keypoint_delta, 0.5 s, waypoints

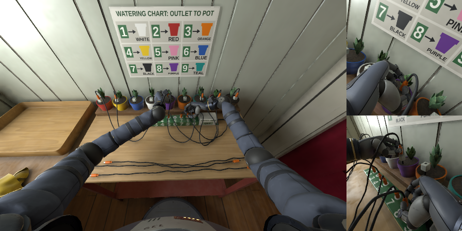R 85 537 483, -60 72 -34, -56 -7 83, 1, tips 18 35 106, 19 58 108, 7 45 63, -10 43 56, -22 42 51. L -27 454 581, 59 41 69, 72 10 -68, 1, tips 19 -35 107, 19 -58 107, 7 -45 63, -11 -43 56, -22 -42 51. Base. Head 0 48. Camera 593, 0 74 67, 100 0 0

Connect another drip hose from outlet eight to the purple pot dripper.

R504512497491500514496499506t501519488i503481487m500500499r500500500l500500500 L501513500493502504500503498t501480488i503518488m500500501r501500500l501501501 B500500500
